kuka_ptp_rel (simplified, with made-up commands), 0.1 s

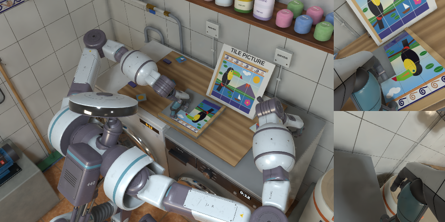R joints 147 77 -99 114 63 -89 73, 705 -496 145, 1 -1 -100, 78 -63 1, 41, tips 22 15 147, 22 100 148, 9 54 93. L joints 143 38 -102 131 72 -83 98, 584 26 47, -17 -1 -98, -98 -5 17, 37, tips 23 -18 142, 22 -98 144, 9 -54 92. Torso joints 288. Base. Camera -248 -791 1314, 46 51 -73, 68 -73 -8

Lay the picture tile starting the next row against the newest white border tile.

R: PTP_REL {A1 -1.08, A2 -0.86, A3 0.16, A4 0.55, A5 -0.13, A6 1.43, A7 -0.39}
R: GRIP(41.9)
L: PTP_REL {A1 0.58, A2 0.12, A3 0.79, A4 -0.37, A5 1.13, A6 -0.42, A7 -0.72}
L: GRIP(36.2)
